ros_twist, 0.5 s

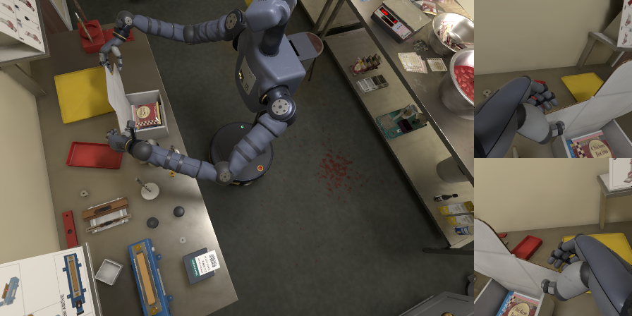R 645 -304 1097, 10 76 -64, 99 -13 0, 28, tips 15 25 125, 21 68 125, 4 68 125, -12 69 121, -28 71 109. L 688 15 1097, -11 -76 -64, -99 14 1, 28, tips 15 -25 124, 21 -68 125, 4 -69 125, -12 -69 121, -28 -71 109. Base. Camera 493 570 2062, -22 -27 -94, -92 36 11

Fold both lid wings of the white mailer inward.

right_twist: {linear: {x: 0.000, y: 0.000, z: 0.000}, angular: {x: 0.00, y: 0.00, z: 0.00}}
right_gripper: {position: 0.010}
right_thumb: {thumb_x: 0.000, thumb_y: 0.019, thumb_z: 0.001}
right_index: {index_x: 0.000, index_y: -0.018, index_z: 0.000}
right_middle: {middle_x: 0.000, middle_y: -0.018, middle_z: 0.001}
right_ring: {ring_x: 0.000, ring_y: -0.019, ring_z: 0.000}
right_little: {little_x: 0.000, little_y: -0.019, little_z: 0.000}
left_twist: {linear: {x: 0.000, y: 0.000, z: 0.000}, angular: {x: 0.00, y: 0.00, z: 0.00}}
left_gripper: {position: 0.016}
left_thumb: {thumb_x: 0.000, thumb_y: -0.012, thumb_z: 0.000}
left_index: {index_x: 0.000, index_y: 0.015, index_z: 0.000}
left_middle: {middle_x: 0.000, middle_y: 0.015, middle_z: 0.000}
left_ring: {ring_x: 0.000, ring_y: 0.018, ring_z: 0.000}
left_little: {little_x: -0.001, little_y: 0.020, little_z: 0.000}
cmd_vel: {linear: {x: 0.000, y: 0.000}, angular: {z: 0.000}}
